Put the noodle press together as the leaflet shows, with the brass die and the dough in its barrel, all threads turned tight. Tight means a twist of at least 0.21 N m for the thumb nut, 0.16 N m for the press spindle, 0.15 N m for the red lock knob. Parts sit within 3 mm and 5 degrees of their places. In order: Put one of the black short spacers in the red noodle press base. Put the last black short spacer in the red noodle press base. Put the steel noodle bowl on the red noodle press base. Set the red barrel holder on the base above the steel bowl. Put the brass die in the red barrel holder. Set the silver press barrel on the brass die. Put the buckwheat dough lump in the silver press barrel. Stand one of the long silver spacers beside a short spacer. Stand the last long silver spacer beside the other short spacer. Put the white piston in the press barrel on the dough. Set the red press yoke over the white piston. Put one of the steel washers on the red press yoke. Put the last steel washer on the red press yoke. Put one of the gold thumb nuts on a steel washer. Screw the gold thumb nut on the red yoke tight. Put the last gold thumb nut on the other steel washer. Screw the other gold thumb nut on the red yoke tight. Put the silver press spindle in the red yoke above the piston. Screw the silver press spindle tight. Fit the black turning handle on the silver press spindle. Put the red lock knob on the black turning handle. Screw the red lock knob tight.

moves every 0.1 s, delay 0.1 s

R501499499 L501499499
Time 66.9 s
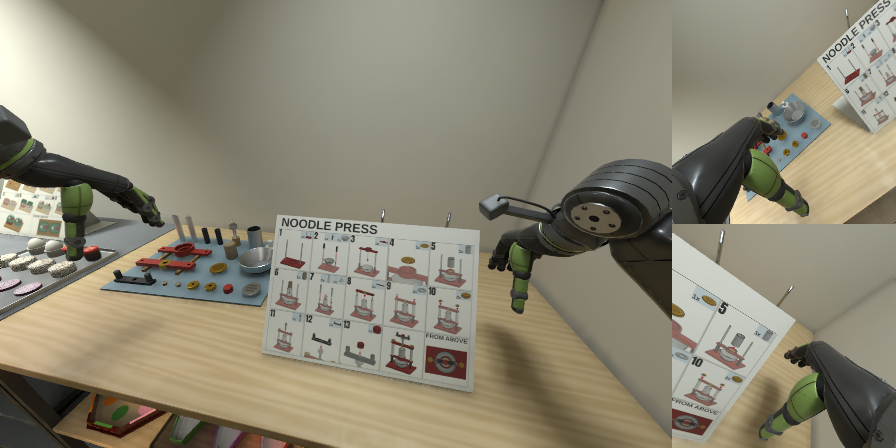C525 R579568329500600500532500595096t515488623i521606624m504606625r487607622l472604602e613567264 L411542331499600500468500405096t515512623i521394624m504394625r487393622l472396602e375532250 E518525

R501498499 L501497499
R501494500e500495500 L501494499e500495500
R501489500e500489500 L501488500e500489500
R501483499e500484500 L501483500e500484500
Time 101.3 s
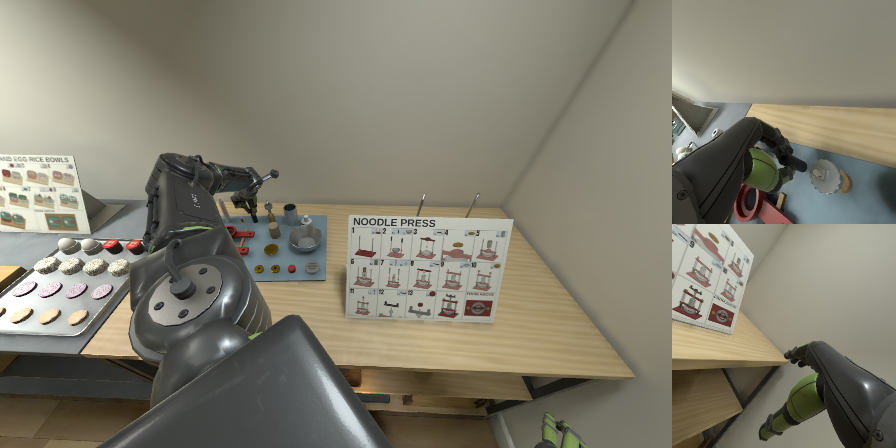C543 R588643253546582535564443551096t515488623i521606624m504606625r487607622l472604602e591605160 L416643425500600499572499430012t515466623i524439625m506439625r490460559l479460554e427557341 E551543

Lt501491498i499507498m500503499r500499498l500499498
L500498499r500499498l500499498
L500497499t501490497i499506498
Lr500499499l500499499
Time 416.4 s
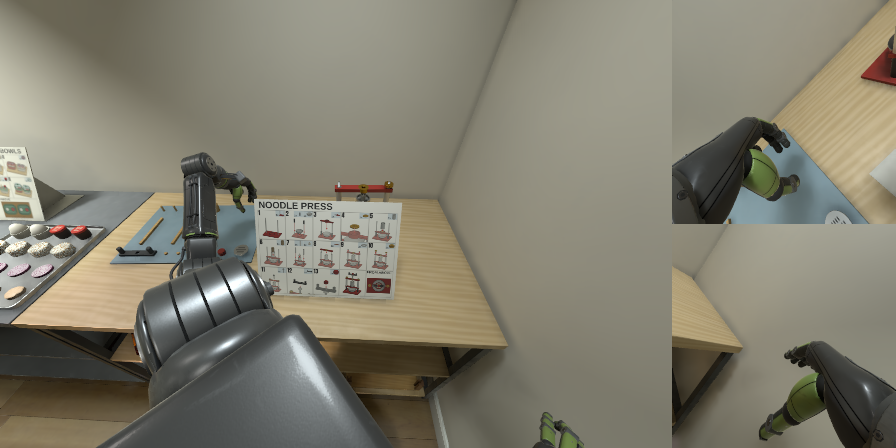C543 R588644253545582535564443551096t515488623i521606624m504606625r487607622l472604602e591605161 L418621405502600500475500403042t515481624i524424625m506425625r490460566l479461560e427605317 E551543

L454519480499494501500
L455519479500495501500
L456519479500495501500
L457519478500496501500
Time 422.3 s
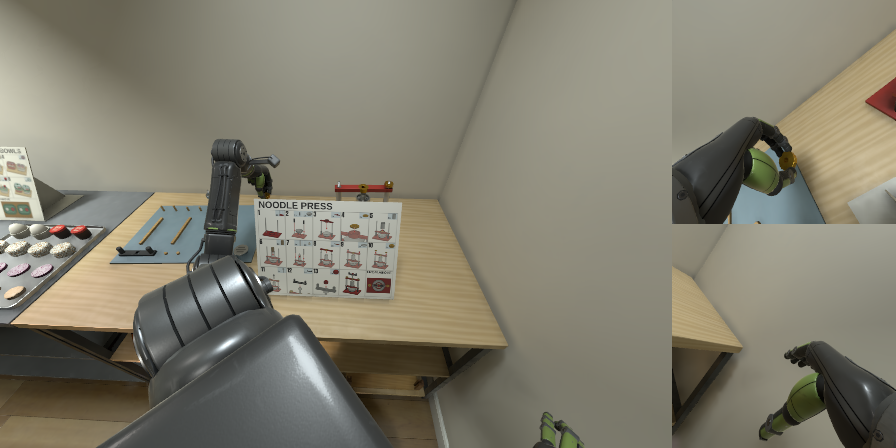C543 R588644253546582535564443551096t515488623i521606624m504606625r487607622l472604602e591605161 L446606408499600500492500400021t515470624i523434625m506434625r490457556l478458551e435604324 E551543

L548481509
L549481508
L549481507
L549483506
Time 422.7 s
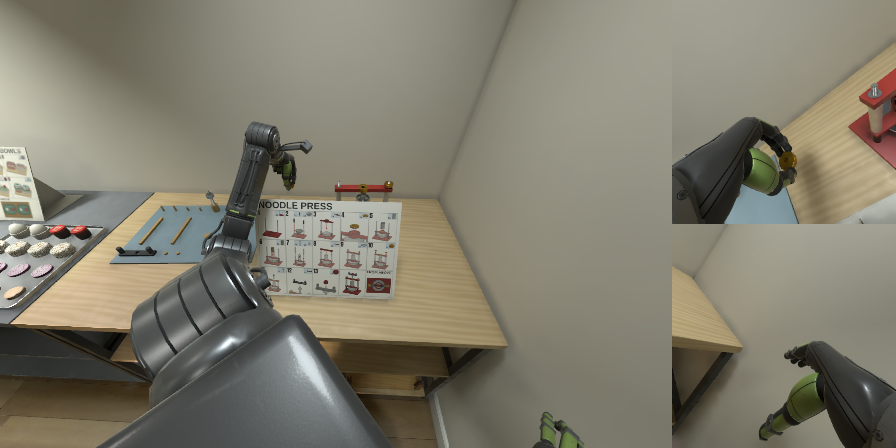C543 R588644253546582535564443551096t515488623i521606624m504606625r487607622l472604602e591605161 L470598412499600500492500400021t515470624i523434625m506434625r490457556l478458551e441598333 E551543

L549483505
L550485502
L550487500
L549489498
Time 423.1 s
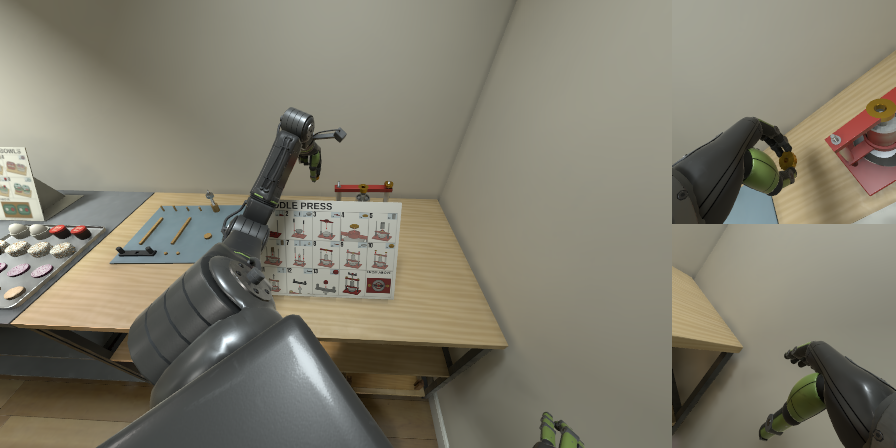C543 R588644253546582535564443551096t515488623i521606624m504606625r487607622l472604602e591605160 L489593413499600500492500400021t515470624i523434625m506434625r490457556l478458551e452592341 E551543

L544491497
L531499497
L518506497
L506505498
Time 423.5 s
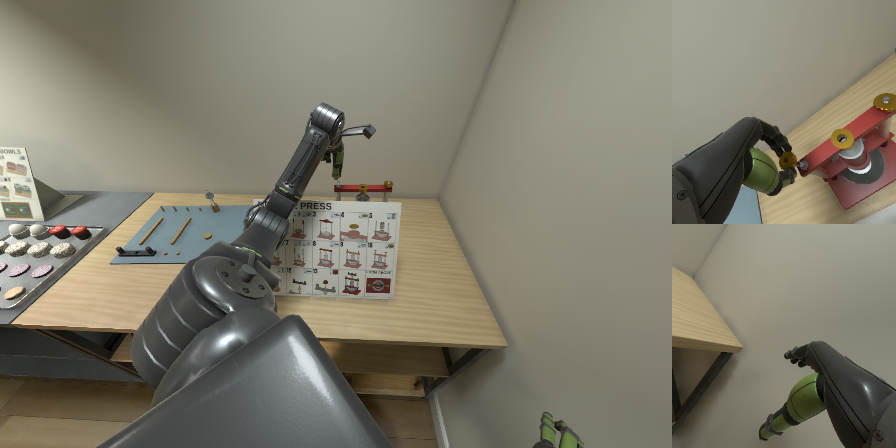C543 R588644253545582535564443551096t515488623i521606624m504606625r487607622l472604602e590605161 L502593413499600500492500400021t515470624i523434625m506434625r490457556l478458551e460591343 E551543

L501501498
hold
hold
hold
hold
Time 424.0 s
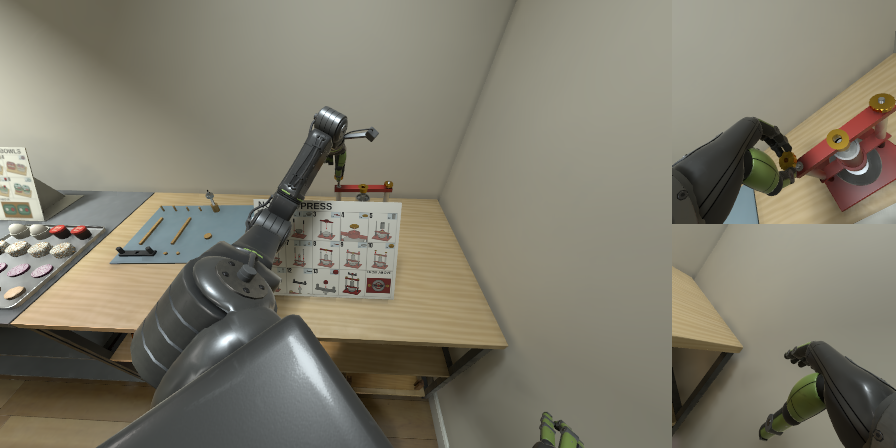C543 R588644253545582535564443551096t515488623i521606624m504606625r487607622l472604602e591605160 L503594412499600500492500400021t515470624i523434625m506434625r490457556l478458551e461592343 E551543

L499498498
L498498497
hold
hold
hold
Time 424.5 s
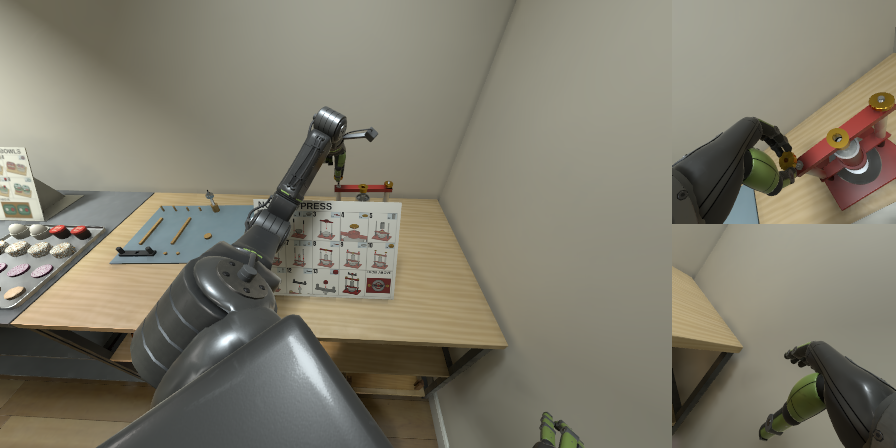C543 R588644253545582535564443551096t515488623i521606624m504606625r487607622l472604602e591605160 L503594412499600500492500400021t515470624i523434625m506434625r490457556l478458551e460592342 E551543

L501499498
L501502497
L501503497
L500503498
L500504498
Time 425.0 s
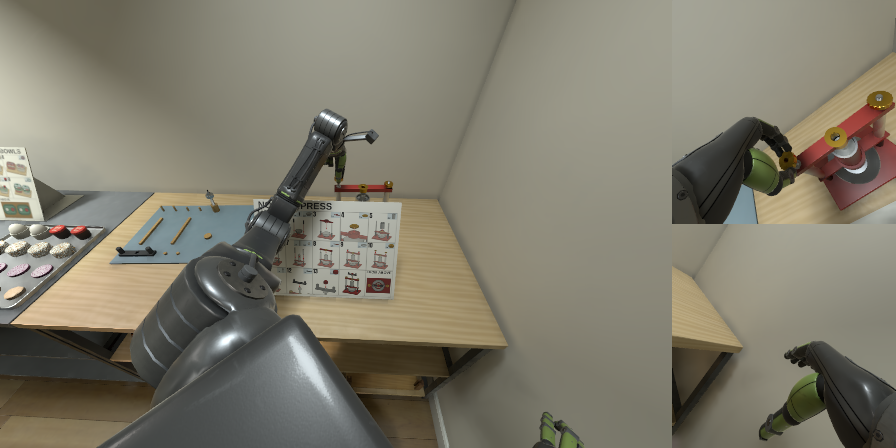C543 R588644253545582535564443551096t515488623i521606624m504606625r487607622l472604602e591605160 L503596412499600500492500400021t515471624i523434625m506434625r490457556l478458551e460593342 E551543

L500504498
L500504499
L500503499
L500504498
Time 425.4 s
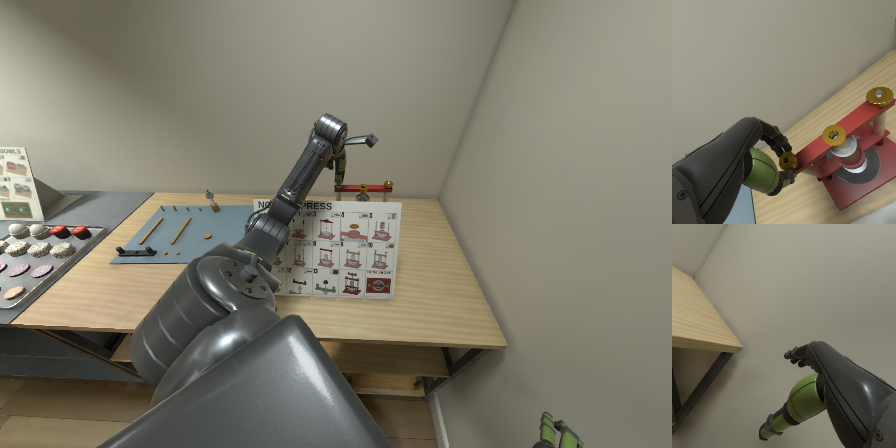C543 R588644253545582535564443551096t515488623i521606624m504606625r487607622l472604602e591605160 L503598412499600500492500400021t515471624i523434625m506434625r490457556l478458551e460594341 E551543

L500504498
L500503499
hold
hold
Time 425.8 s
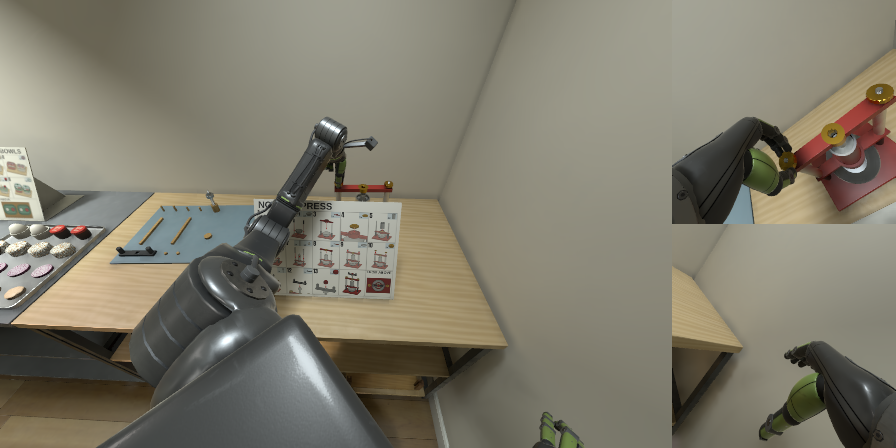C543 R588644253545582535564443551096t515488623i521606624m504606625r487607622l472604602e591605161 L503599412499600501492500400021t515471624i523434625m506434625r490457556l478458551e460595341 E551543

hold
L499500498500519500500t501487497i500505499m499508497
L499500498500538500500t501485496i500506499
L499500498500545500500t501485496i500507499m500509497
L499500499500546500500i499507498
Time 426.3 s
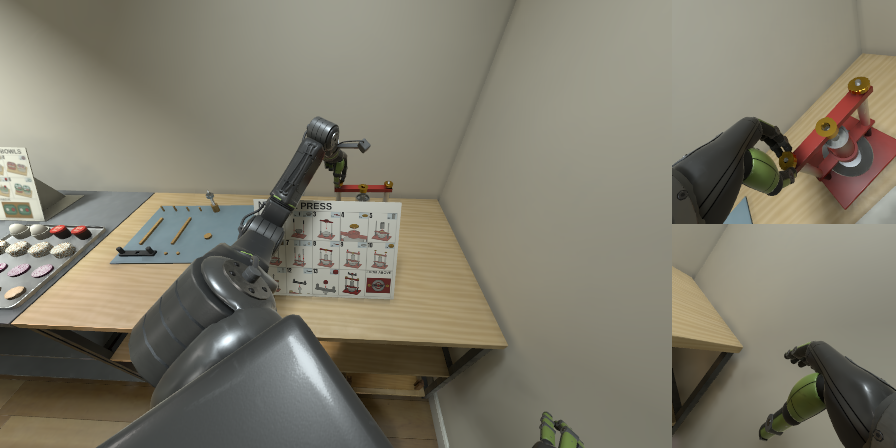C543 R588644253545582535564443551096t515488623i521606624m504606625r487607622l472604602e591605161 L503599412499600501457500410021t515470624i524434625m506435625r490457556l478458551e454593341 E551543

L500500499500546500500
L500500498500546500500t500489497i499505499m500506498
L500500498500546499500t500496499i500501500m500502499
L501500499500539499500t500501500i500499500m500499500
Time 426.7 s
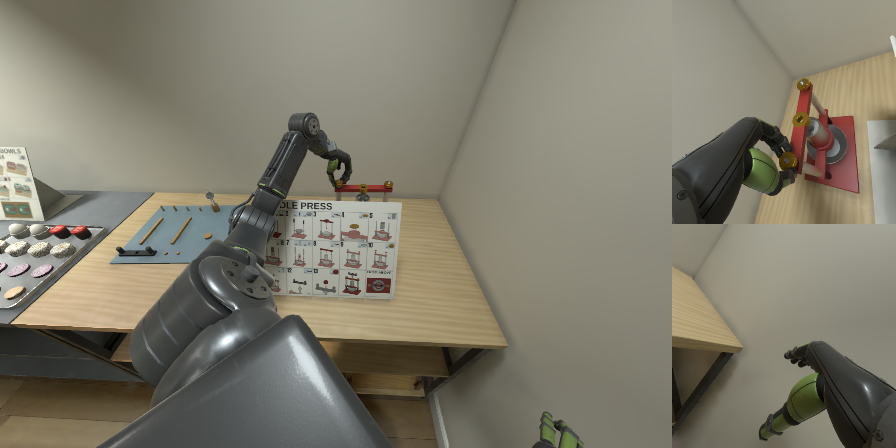C543 R588644253546582535564443551096t515488623i521606624m504606625r487607622l472604602e591605161 L503599412499600501410499457021t515471624i524435625m506435625r490457556l478458551e454585345 E551543

L501500498500504500500t500503500i500496500m500496500
L500500498500466500500e489521488
L499499497500448500500
L500498497500445500500t500496500i500504500m500504500r500503511l501503509
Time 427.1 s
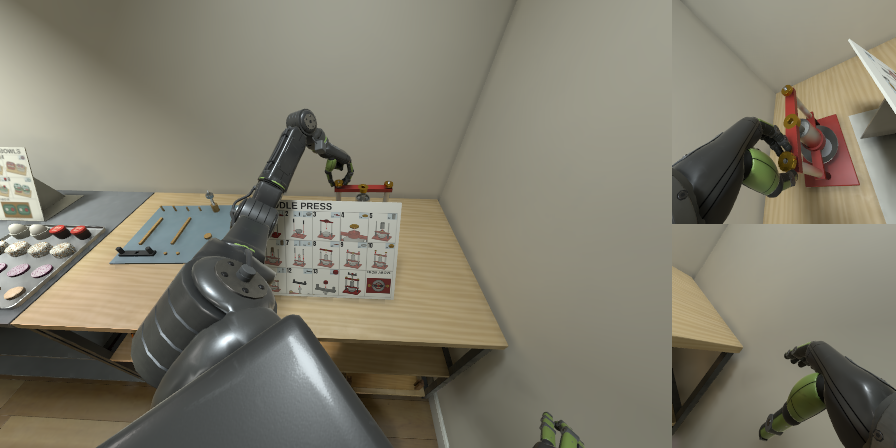C543 R588644253545582535564443551096t515488623i521606624m504606625r487607622l472604602e591605160 L503600412499600501415499447028t515474624i524431625m506431625r490457556l478458551e452590342 E551543

L501498498500445500500i500504500
L501498499500453500500i500504500m500499500
L500498499500491500500t500497499i499501500m500502499r500500502
L499498499500532500500t501490497i499503499m500505498r500499498l500499498
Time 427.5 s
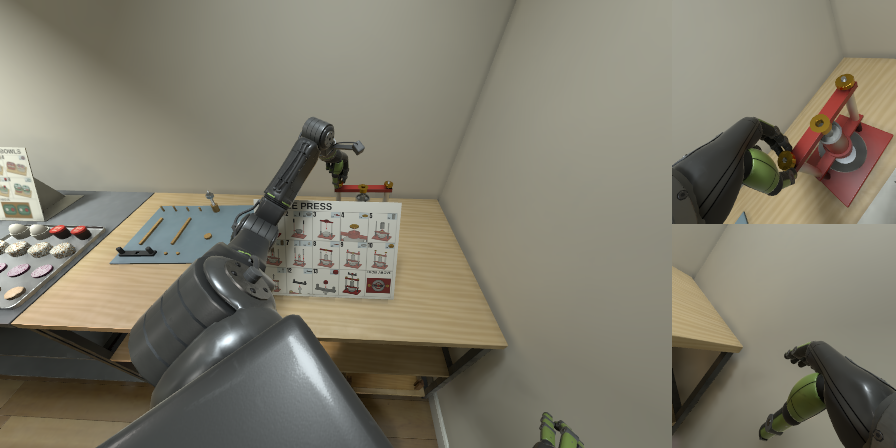C543 R588644253545582535564443551096t515488623i521606624m504606625r487607622l472604602e590605161 L503600411499600500469500405024t515472624i524434625m506432625r490460566l479461560e453593340 E551543

L498498499500551500500t501485495i499506498m500508497r500500497l501500497e492489504
L498498500501555499500t500489497i499505498m500506498r500500498l501500498
L499498500501556499500t499497500i500501500m500501500r500500501l500500501
L500497500501549499500t499503501i500498501m500498501r500500502l500500502
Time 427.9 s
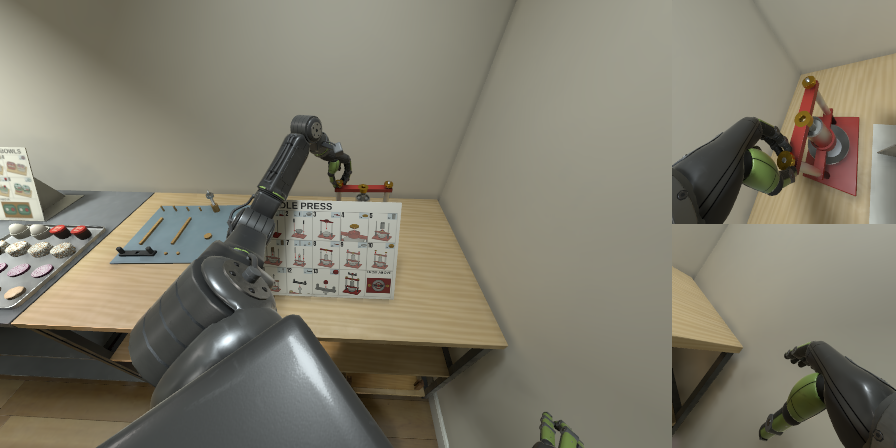C543 R588644253545582535564443551096t515488623i521606624m504606625r487607622l472604602e591605161 L503600412499600500413499450021t517470624i523434625m507433625r490460564l479461557e453586344 E551543

L500497500500510499500t499504500i500496500m500496500r500500502
L500498499500469499500i500497500l500500501
L500498497500450500500m500499500e486524485
L500497497500445500500t498496500i500504500m500504500
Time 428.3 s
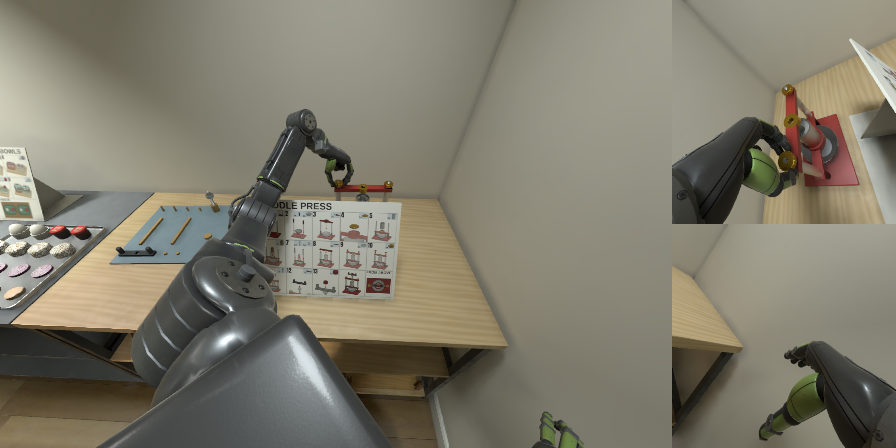C543 R588644253545582535564443551096t515488623i521606624m504606625r487607622l472604602e591605160 L502600412499600501415499448029t516474624i524431625m507429625r490460566l479461559e450589342 E551543

L502498498500444500500
L502498499501452500500i500499500m500505500
L500499499501491500500t501498500i500501500m500501500
L499499499500532500500t502492498i499504499m499504498r500500498l500500498
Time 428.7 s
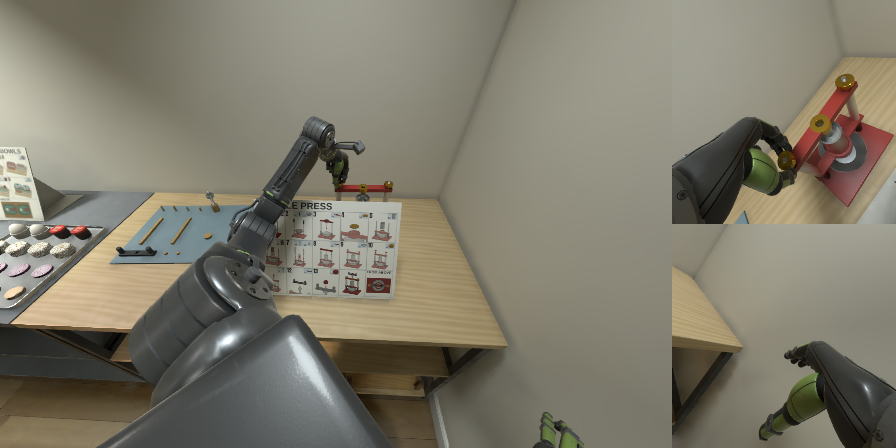C543 R588644253545582535564443551096t515488623i521606624m504606625r487607622l472604602e590605161 L503600412499600501469500405024t514471624i524432625m507433626r490460566l479461559e452592341 E551543

L498499499499551500500t502486495i499508498m499506497r500500497l501500497e493489504
L498498500500555499500t500489497i499505499m500505498r500500498l501500498
L500498500500556499500t499498500i500501500m501501500r500500501l500500501
L501497500501549499500t499503501i500498500m501498501r500500502
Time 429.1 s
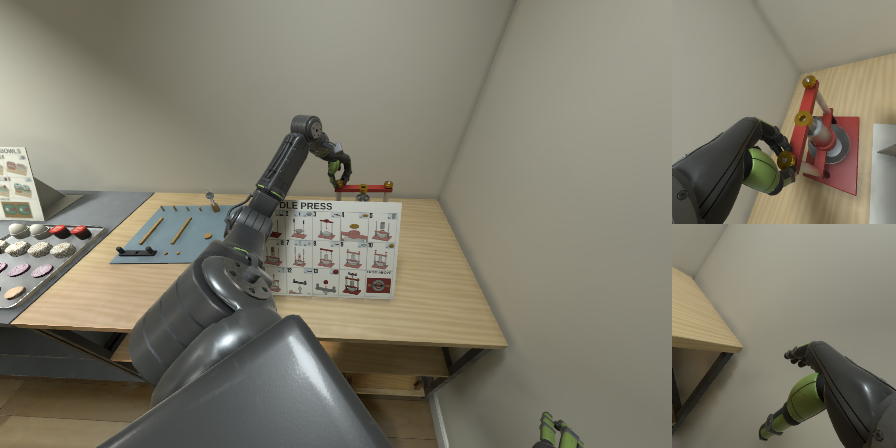C543 R588644253546582535564443551096t515488623i521606624m504606625r487607622l472604602e591605161 L503600412498600500413499451021t518470624i523434625m506433625r490460563l479461557e452585345 E551543

L501497499501510499500t498505500i500495500m500496500r500500502
L500498499500468499500t498503500m500496500l500500501
L499499498500449500500i500498500m500498500e485523485
L499498497500446500500t499496500i500504500m500504500
